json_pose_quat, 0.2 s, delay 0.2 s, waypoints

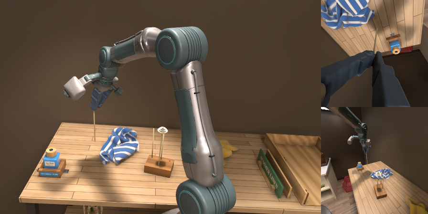R 508 387 305, 23 31 -92, -79 61 1, 3. Base. Camera -590 187 853, 90 -6 -44, -2 -100 8
{"arm": {"position": [0.508, 0.387, 0.305], "rotation": [0.174, -0.431, 0.881, 0.090], "gripper": 0.003}, "base": [0.000, 0.000, 0.000]}

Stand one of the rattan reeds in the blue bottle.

{"arm": {"position": [0.480, 0.488, 0.304], "rotation": [0.168, -0.488, 0.849, 0.109], "gripper": 0.000}}
